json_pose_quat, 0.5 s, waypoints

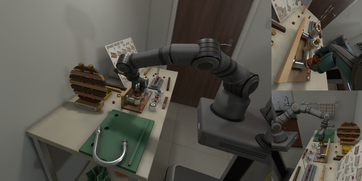R 504 33 95, 0 0 -100, -47 -88 0, 23, tips 14 22 104, 20 58 105, 4 56 105. Base. Camera 303 693 493, 27 -83 -49, -94 -34 6
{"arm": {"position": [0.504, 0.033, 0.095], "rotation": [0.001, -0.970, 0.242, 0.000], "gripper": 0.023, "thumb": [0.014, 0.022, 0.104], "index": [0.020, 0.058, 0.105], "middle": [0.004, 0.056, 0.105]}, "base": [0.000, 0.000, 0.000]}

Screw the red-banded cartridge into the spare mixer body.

{"arm": {"position": [0.505, 0.033, 0.096], "rotation": [0.000, -0.982, 0.188, -0.001], "gripper": 0.027, "thumb": [0.014, 0.019, 0.104], "index": [0.020, 0.059, 0.105], "middle": [0.004, 0.059, 0.106]}}
